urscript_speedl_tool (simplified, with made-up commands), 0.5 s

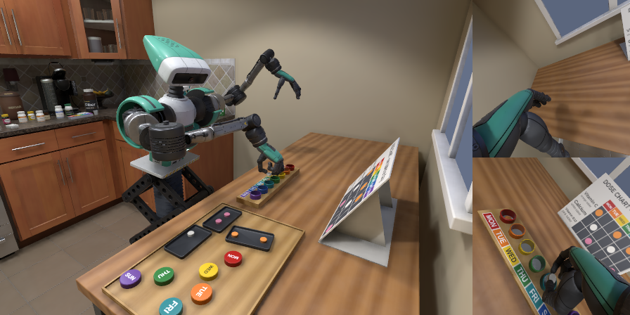R 128 403 908, -13 99 2, 98 13 -17, 6, tips 18 31 107, 18 61 108, 6 44 69, -10 41 61, -22 40 55. L 258 155 1334, 1 100 0, -100 1 1, 96, tips 15 12 123, 21 -106 124, 4 -106 125, -13 -107 122, -28 -104 102. Base. Camera 464, 0 34 94, 100 0 0

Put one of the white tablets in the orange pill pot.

right: speedl(in_tool([0.186, 0.104, 0.002, 0.01, 0.01, 0.11]), a=5)
right: rq_move(247)
right: set_thumb([0.000, 0.000, 0.000])
right: set_index([0.000, 0.000, 0.000])
right: set_middle([0.000, 0.000, 0.000])
right: set_ring([0.000, 0.000, 0.000])
right: set_little([0.000, 0.000, 0.000])
left: speedl(in_tool([0.000, 0.000, 0.000, 0.00, 0.00, 0.00]), a=5)
left: rq_move(0)
left: set_thumb([0.000, 0.000, 0.000])
left: set_index([0.000, 0.000, 0.000])
left: set_middle([0.000, 0.000, 0.000])
left: set_ring([0.000, 0.000, 0.000])
left: set_little([0.000, 0.000, 0.000])
set_base([0.000, 0.000, 0.000])
